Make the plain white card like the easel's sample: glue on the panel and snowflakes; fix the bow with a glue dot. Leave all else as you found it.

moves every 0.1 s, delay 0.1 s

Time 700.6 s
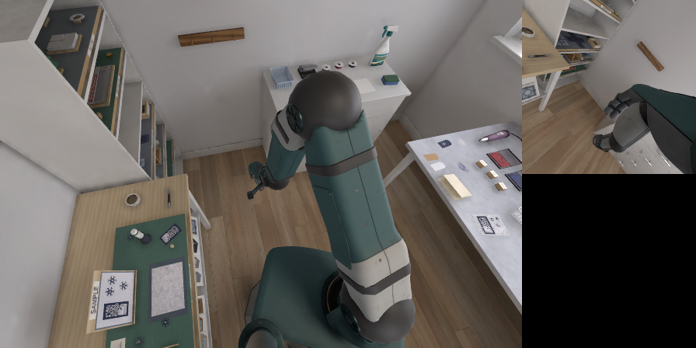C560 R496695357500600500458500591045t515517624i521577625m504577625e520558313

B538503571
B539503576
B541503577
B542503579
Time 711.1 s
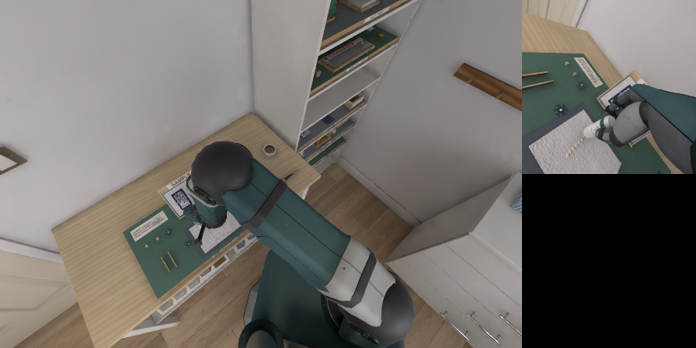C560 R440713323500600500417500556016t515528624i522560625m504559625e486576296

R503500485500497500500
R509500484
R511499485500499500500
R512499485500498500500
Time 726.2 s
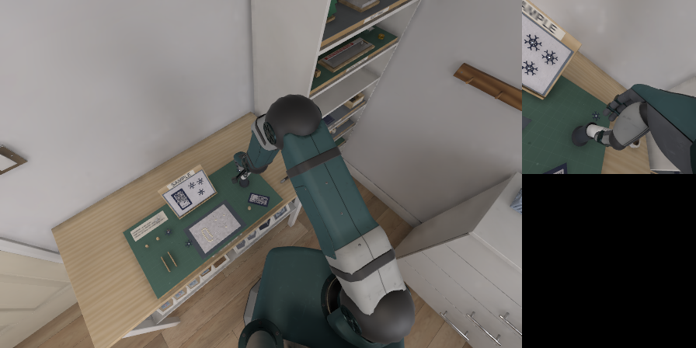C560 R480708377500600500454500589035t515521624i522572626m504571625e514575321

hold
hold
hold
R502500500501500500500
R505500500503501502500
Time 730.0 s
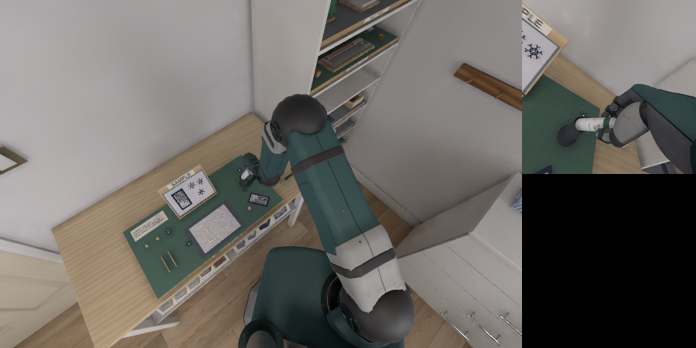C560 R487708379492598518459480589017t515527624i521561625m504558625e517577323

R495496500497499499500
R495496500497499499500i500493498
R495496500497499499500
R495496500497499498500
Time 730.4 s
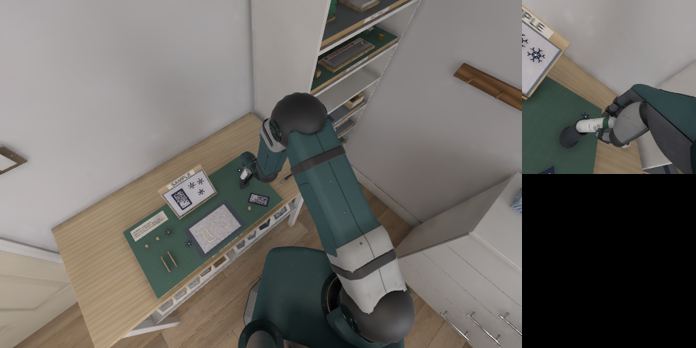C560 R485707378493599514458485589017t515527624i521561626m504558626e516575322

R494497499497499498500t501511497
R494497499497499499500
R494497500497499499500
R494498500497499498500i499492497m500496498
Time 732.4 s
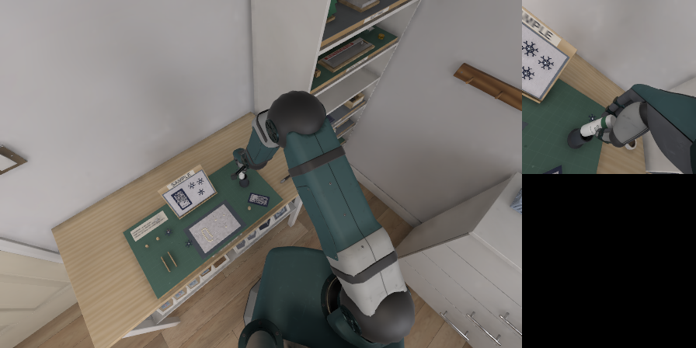C560 R480704378500600500454500589016t515528624i521561625m504558625e514572319

R500500498504493497500
R500501498504493496500
R499500498504493497500
R499500498503494497500
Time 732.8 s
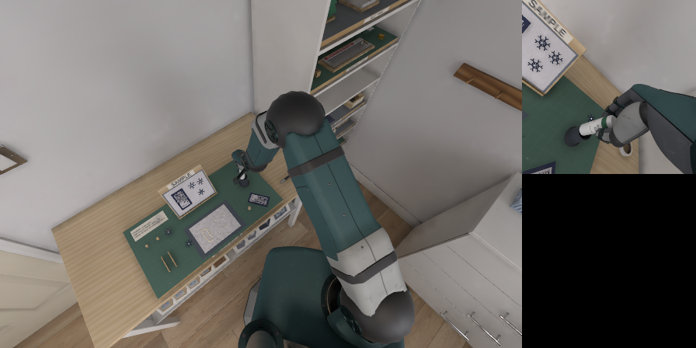C560 R480704378505600506445498583016t515528624i521561625m504558626e514572319

R500500498502496498500
R500500499502497498500
hold
hold
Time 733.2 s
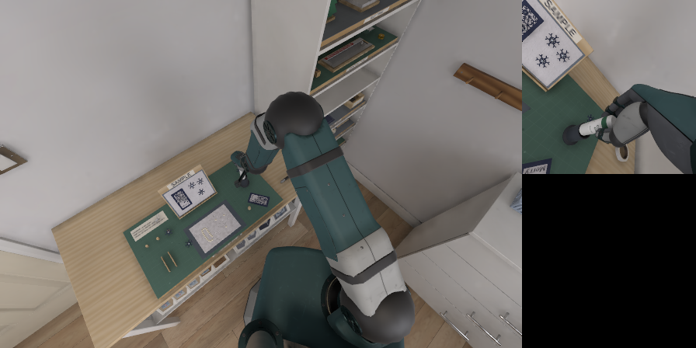C560 R480704377509599511438496579016t515528624i521561625m504558626e514572319

R500500499500500500500
hold
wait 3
R501500501501498499500
R502500501502497498500
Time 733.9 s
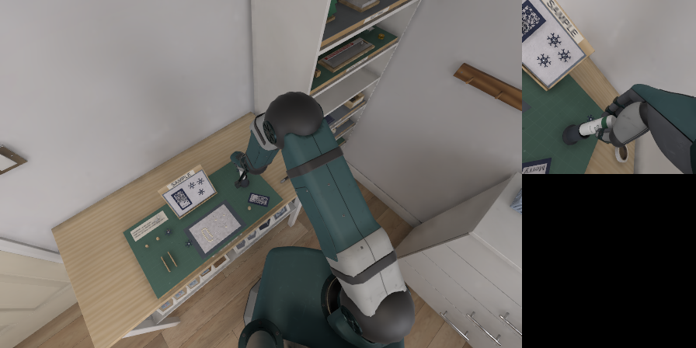C560 R480704377509599512437496578016t515528624i521561625m504558626e513572319

R502500501502497498500
R501500501501498499500
hold
hold
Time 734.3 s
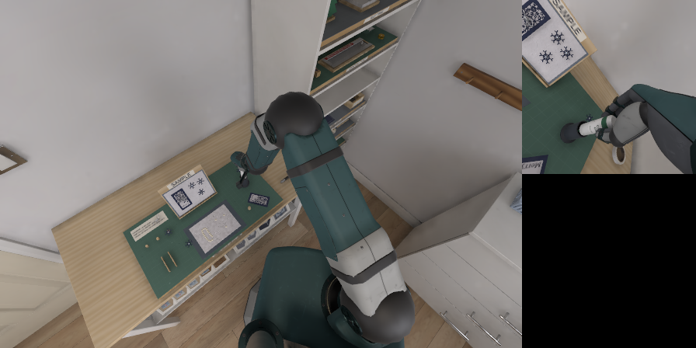C560 R481704378511598515434496575016t515528624i521561625m504558626e514573319

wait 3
R500501500
R500503499
R500505499
R500506500
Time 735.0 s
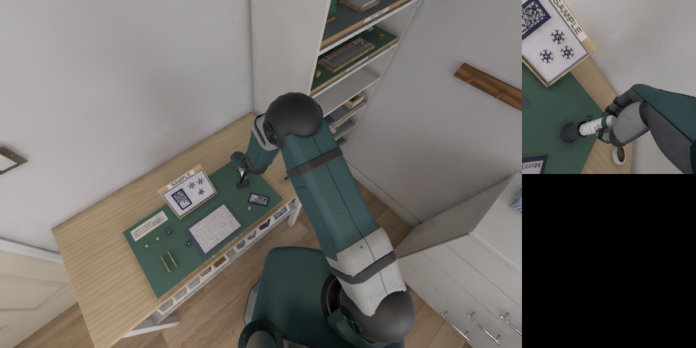C560 R481705378511598515434496575016t515528624i521561625m504558626e513573319

R500505500
R501505500
R501505500
R500506500
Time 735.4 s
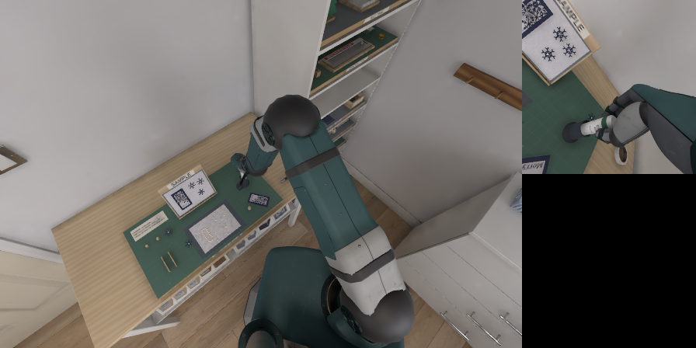C560 R481708378511598515434496575016t515528624i521561625m504558626e513575320

R500506500
R500505499
R500503499
hold
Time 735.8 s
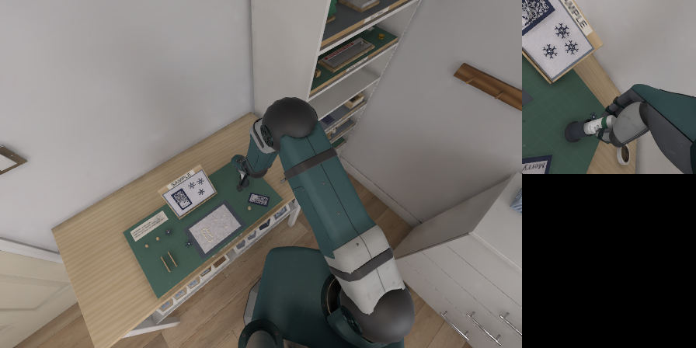C560 R481710378511598515434496575016t515528624i521561625m504558626e512577321

hold
Rt501509498i500493498
Rt500504499i500497499m500499499
Rt500499500i500501500m500501500
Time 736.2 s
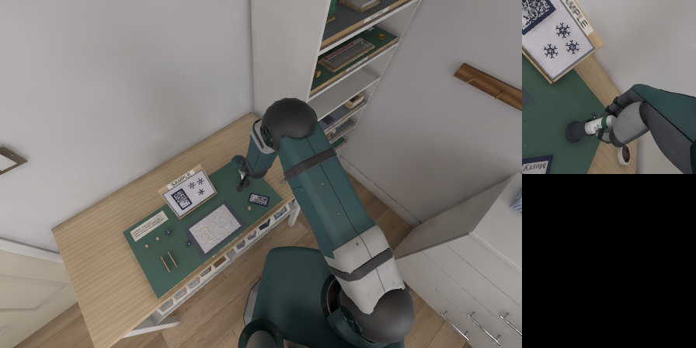C560 R481710377511598515434496575016t515528624i521561625m504558626e512578321

Rt500497500i500503500m500503500
Rt500495500i500505500m500505500
Rt500487500i500514500m500515500
Rt500492500i500512500m500515500
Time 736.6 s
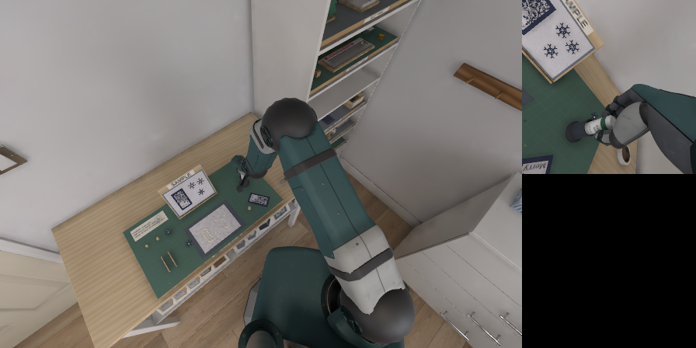C560 R481710377511598515434496575025t515524624i521565625m504562626e512577321

Rt500496500
Rt500501500i500502500
hold
hold
R501496501499502501500
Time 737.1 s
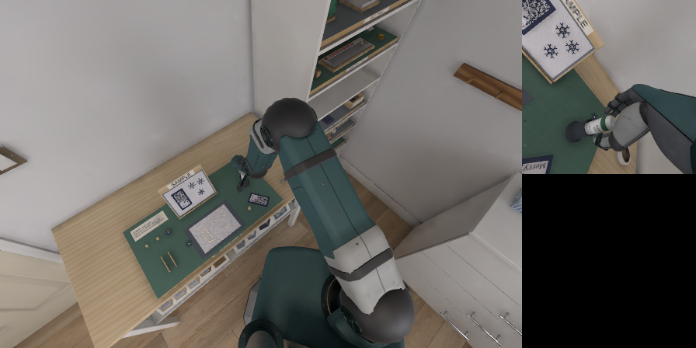C560 R481710377511598515434496575043t515517624i521576626m504575626e512577321

R501492501497505502500
R501488500496507504500
R501484501495509505500
R501483501494510505500
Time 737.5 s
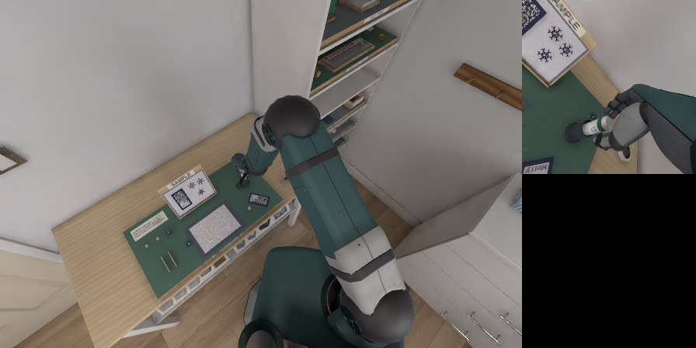C560 R481707377509599511439497579042t515518624i521575626m504576626e513575320

R501484501494510505500
R501486501495509505500
R501489501497507504500
R501494500498504502500
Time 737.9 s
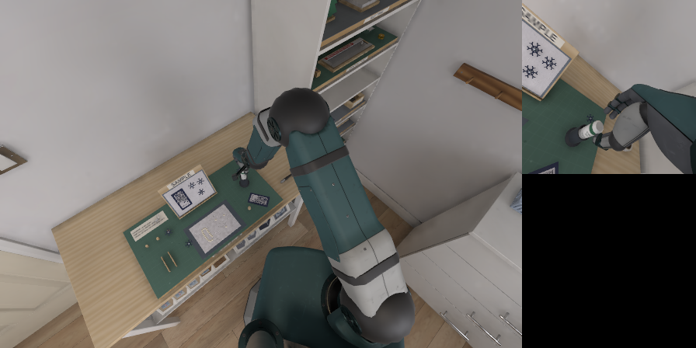C560 R481700378502600502452499587042t515518624i521575626m504576626e515569318

hold
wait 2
Ri500501500
Rt500495501i499507501m500492496
Rt500485501i497518501m500478482
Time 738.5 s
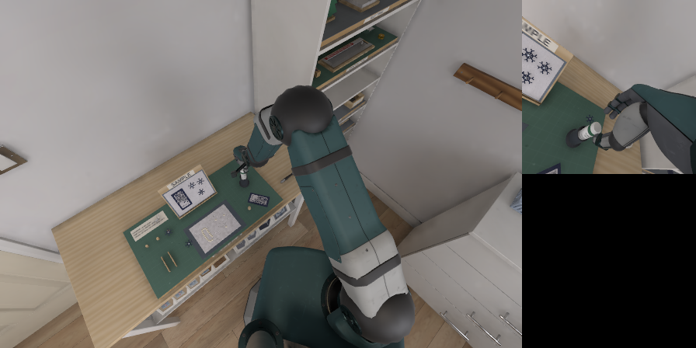C560 R481699378500600500455500589042t515518624i521575626m504576626e516568317

Rt500476500i495522500m501469462
Rt500475498i495520498m502479461
Ri497513497m501490472
Rm501499486
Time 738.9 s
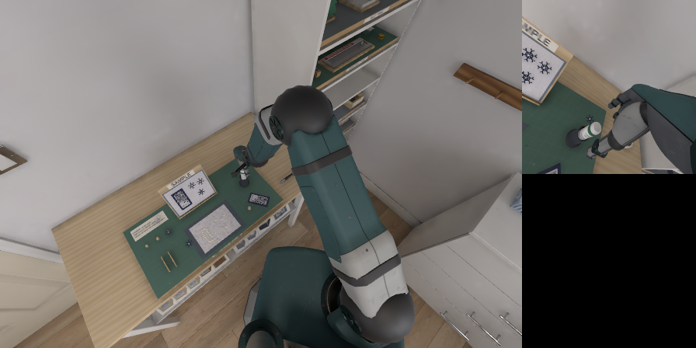C560 R481699378500600500455500589061t515495625i517599626m505545591e516568318

Rm500499492
hold
hold
hold
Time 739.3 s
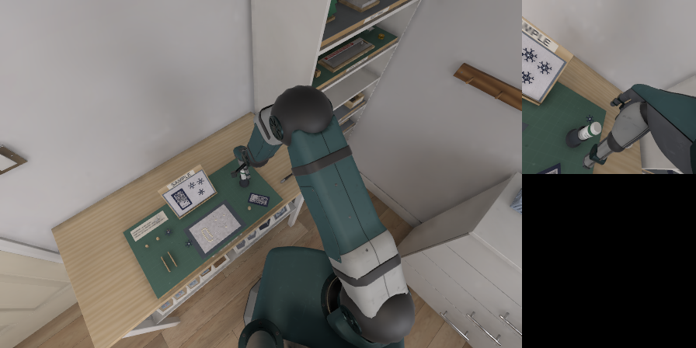C560 R481699378500600500455500589071t515488623i516604624m506544576e516568318

hold
R507497492t500514501i499491501
R514495483500501500500t500516500i499488501
R521497474t500515498i500488501
R526502469500502500500t500510492i500494498
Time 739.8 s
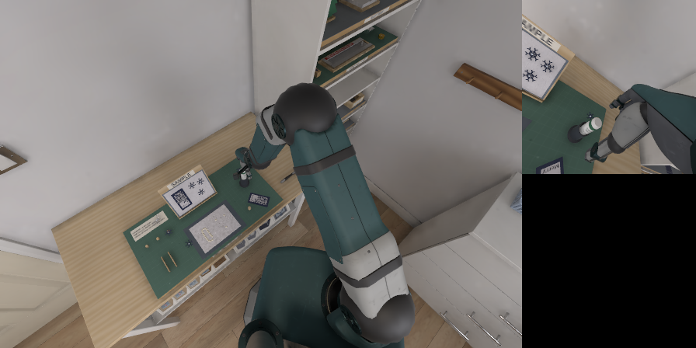C560 R484698374500600500455500589056t515499624i515596627m506543575e517566316

R524517471i500493490
R519533477500502500500i500490485
R514542482t500505492i500496492
R512544486t500504493i500497493
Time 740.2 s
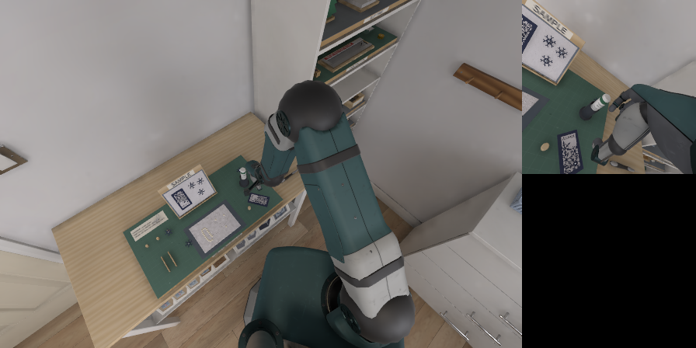C560 R493705362500600500458499591039t515509617i515583618m506543575e518567318

R511544487t500508497i501495501m500500499
R509541488500501500500t500501498i500498497
R507532491t500506499i500496500m500500498
R505521494t500510497i501491498m500500497
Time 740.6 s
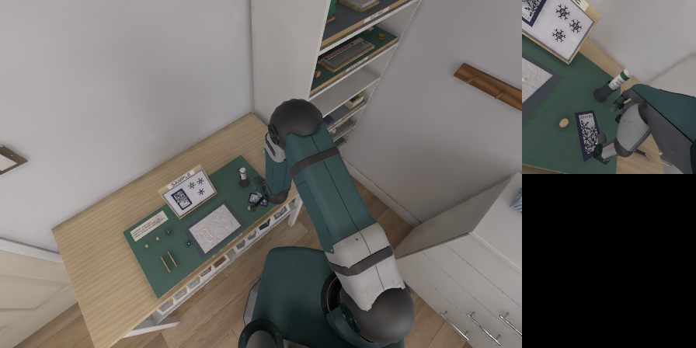C560 R498724356500600500459500591030t515515611i516578613m506543574e516583326

R503512497t500498500i500503500m500500501
R501505499t500494499i500505498
Rt500492500
hold
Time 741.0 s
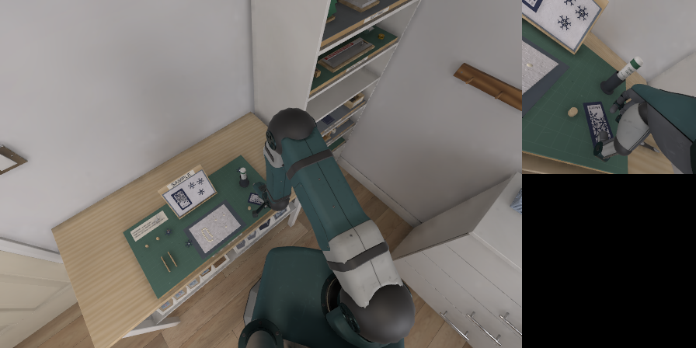C560 R499730355500600500459500591026t515519610i516576612m506543573e515590328

R501500499
hold
hold
R502502498503500502500
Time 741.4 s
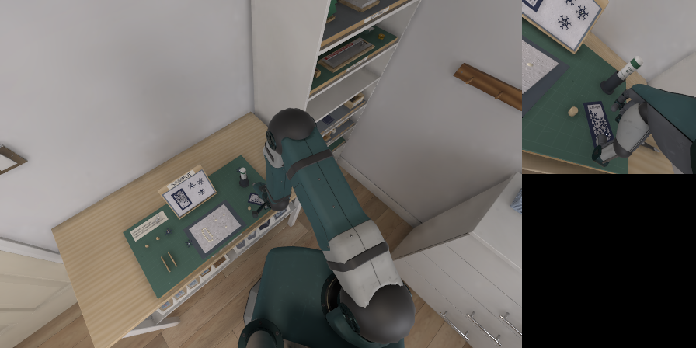C560 R499730354500600500459500591033t516513609i516580610m506543574e515590328

R504504495507501503500
R506506493509501504500
R506508492510501505500
R504511494507500503500
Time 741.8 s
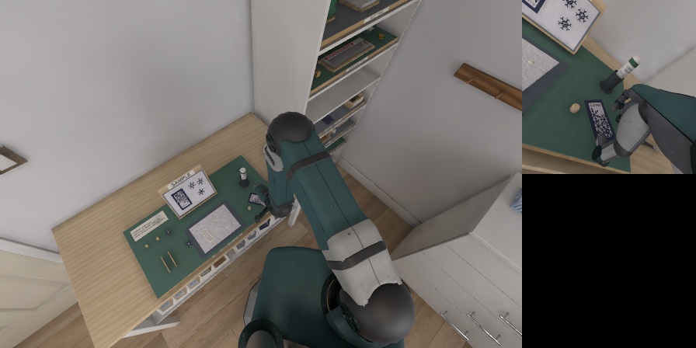C560 R501732353496600509460490591033t515513609i516580610m506543574e515594329

R503513499504500501500
R504509508502502501500
R506503516500503500500
R508501520500504500500
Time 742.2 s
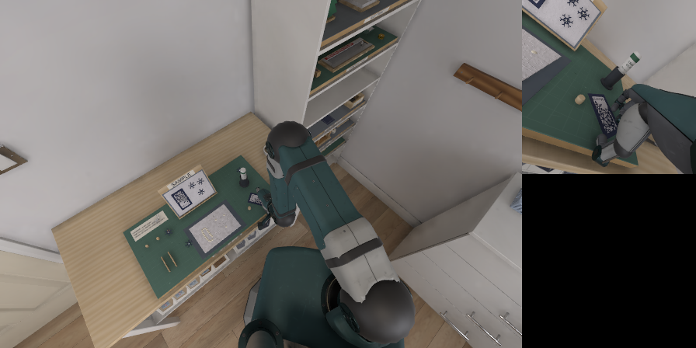C560 R502736352493599516461483590033t516513609i516580610m506543574e516602331

R508501522500504500500
R506501522500503500500t499500501
R504501523501503500500
R502501522
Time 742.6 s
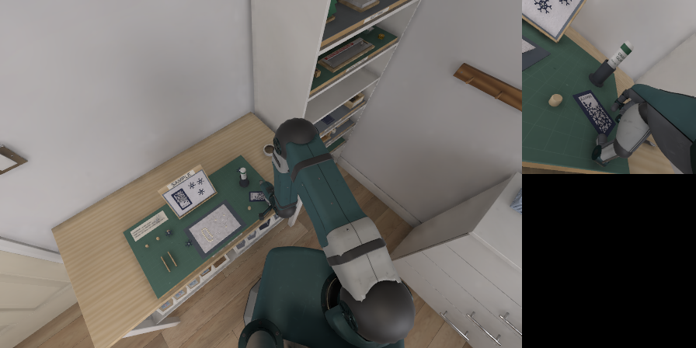C560 R505736362494599516466483593033t516514609i516580610m506543574e520601333

R501501519500502500500
R501499508t499499501
R502497497500500500500
R499493494499499499500
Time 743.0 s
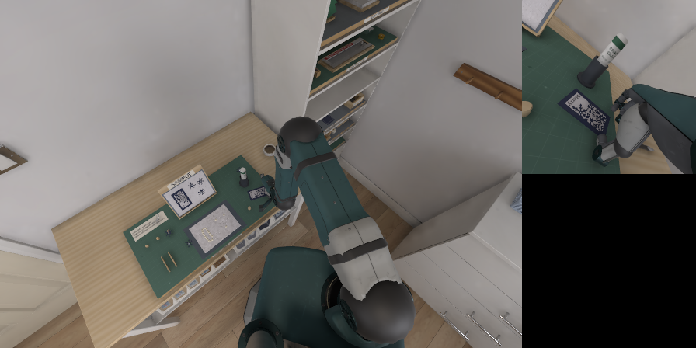C560 R506736369494599516469483594033t515514609i516580610m506543574e522601333

R493490494496498499500
R486492494493496497500t501500499
R482496493491495496500
R484498494492496497500
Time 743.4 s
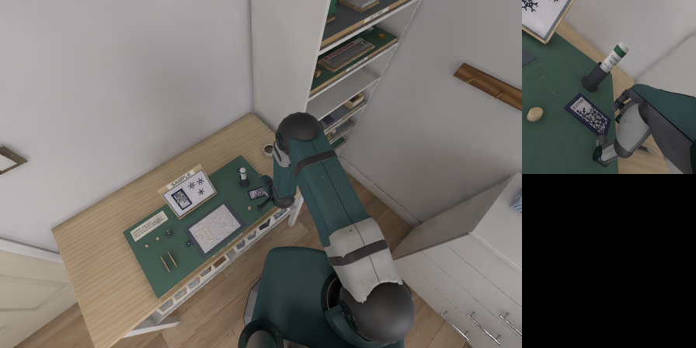C560 R503733366496599510465489593034t515513610i516580610m506543574e520596331

R489498495494498498500
R493498497496499499500
R496499498498499499500
R498500499
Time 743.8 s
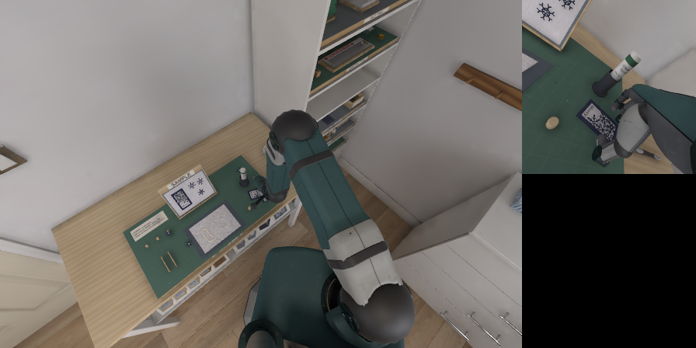C560 R498732363500600501461499592033t515513609i516580610m506543574e517592329

hold
hold
R498508502
R497514504500500500500
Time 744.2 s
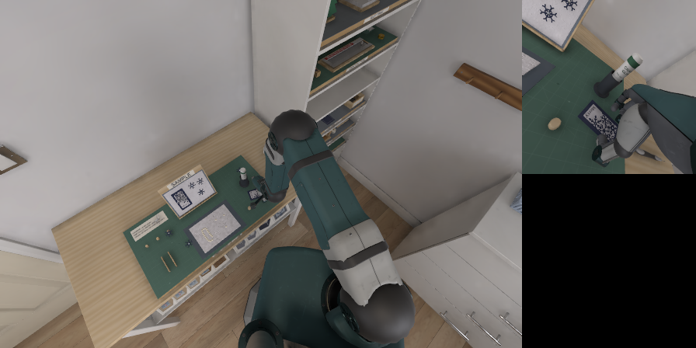C560 R498733363500600500461500592033t515513609i516580610m506543574e516592329

R497514504
R499510502
R500505500
Rt500500501
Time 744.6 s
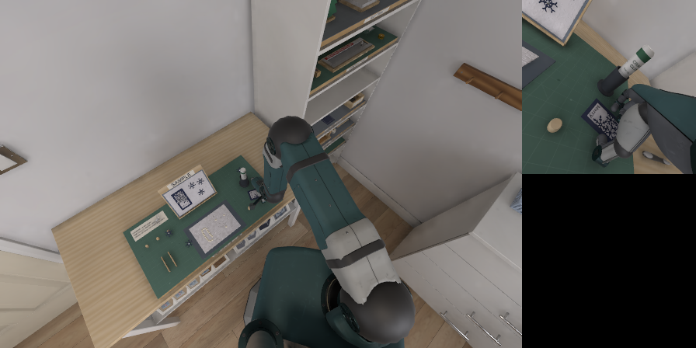C560 R497737365500600500461500592033t516513609i516580609m506543574e516597330

Ri499500501
Rt501505498i501495498
hold
Rt501505498
Rt500503499i500498500
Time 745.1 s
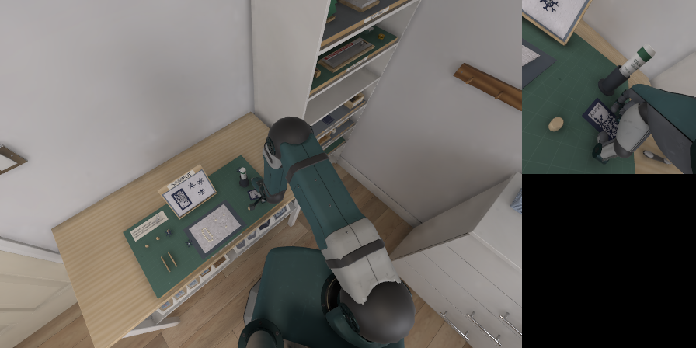C560 R497738364500600500461500592028t516517607i516577608m506543574e516598330

Ri500497499m500500499
Rt500505499i500495499m500500497
hold
Rm500500497
Rm500500497
hold
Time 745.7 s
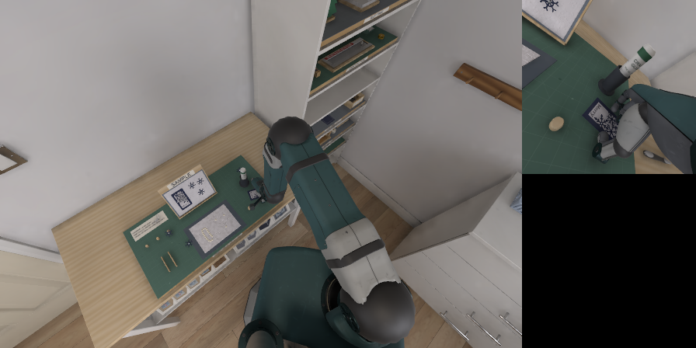C560 R497738364500600500461500592028t516517607i516577608m506544570e516598330

Rm501500497
hold
R500497500m500500497
R500492500
R500488500
